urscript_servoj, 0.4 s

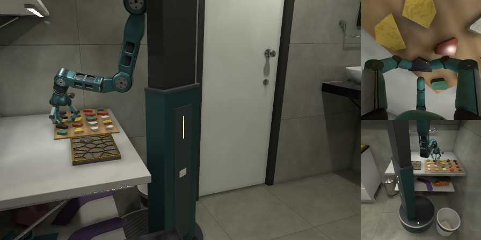R joints -41 7 94 -31 -75 -129, 407 210 33, 0 0 -100, -99 17 0, 42, tips 0 -29 137, 25 14 137, -25 15 136. Torso joints 748. Base. Camera -887 925 470, 59 -75 -29, -78 -62 1
servoj([-0.7102, 0.1212, 1.6432, -0.5343, -1.3115, -2.2454])
rq_move(183)
set_thumb([0.000, -0.029, 0.137])
set_index([0.025, 0.014, 0.137])
set_middle([-0.025, 0.015, 0.136])
set_torso([0.748])
set_base([0.000, 0.000, 0.0000])

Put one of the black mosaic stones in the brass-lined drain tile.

servoj([-0.7105, 0.1197, 1.5874, -0.5432, -1.2619, -2.2143])
rq_move(184)
set_thumb([0.000, -0.027, 0.137])
set_index([0.024, 0.013, 0.137])
set_middle([-0.024, 0.014, 0.136])
set_base([0.000, 0.000, 0.0005])
